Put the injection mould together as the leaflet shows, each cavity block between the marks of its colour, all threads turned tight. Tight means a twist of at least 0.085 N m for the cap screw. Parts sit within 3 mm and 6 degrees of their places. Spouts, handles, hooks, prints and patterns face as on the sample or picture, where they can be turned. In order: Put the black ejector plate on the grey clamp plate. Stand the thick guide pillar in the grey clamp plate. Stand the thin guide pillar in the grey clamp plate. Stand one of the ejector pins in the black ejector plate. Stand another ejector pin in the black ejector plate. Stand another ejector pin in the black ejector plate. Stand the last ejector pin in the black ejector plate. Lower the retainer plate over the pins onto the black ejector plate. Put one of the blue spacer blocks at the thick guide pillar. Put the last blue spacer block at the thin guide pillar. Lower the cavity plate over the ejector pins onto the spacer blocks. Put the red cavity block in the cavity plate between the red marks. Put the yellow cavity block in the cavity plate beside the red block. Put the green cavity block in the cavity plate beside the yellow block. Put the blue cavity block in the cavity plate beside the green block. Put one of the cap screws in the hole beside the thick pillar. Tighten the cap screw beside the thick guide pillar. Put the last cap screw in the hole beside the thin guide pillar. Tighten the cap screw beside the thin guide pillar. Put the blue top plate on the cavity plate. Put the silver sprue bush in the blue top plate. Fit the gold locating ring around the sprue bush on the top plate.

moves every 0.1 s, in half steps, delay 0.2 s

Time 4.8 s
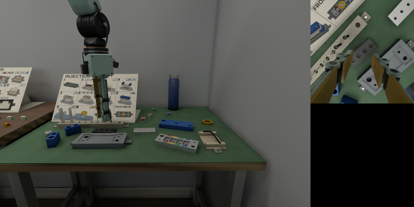C516 R446561402500600499551499414048e425374350

R500506500502562500500
R500498500500568500500
R500498500500564500500
R500500502500540500500
R500500500500514500500
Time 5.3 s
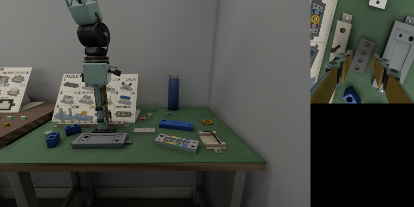C516 R446564402500600500500500400048e425375352

hold
hold
R500508500
R498516500
R498526500
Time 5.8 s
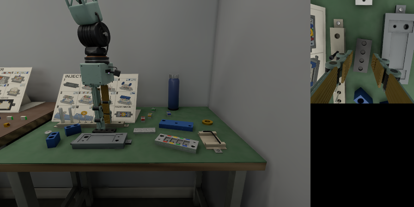C516 R446564402500600500488500401048e425375352

R500528498
R500524498
R500516500
hold
hold
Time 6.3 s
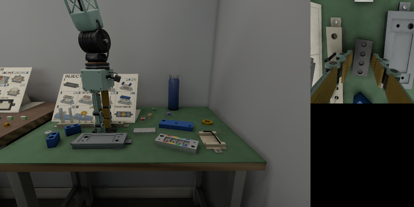C516 R445571402500600499488499401048e426380355

R500498500500500500487
hold
R500500500
hold
hold
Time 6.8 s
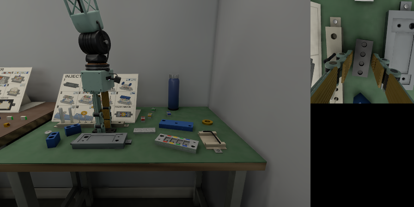C516 R445571402500600500488499401048e426380355

hold
hold
hold
hold
R500500500500500500495
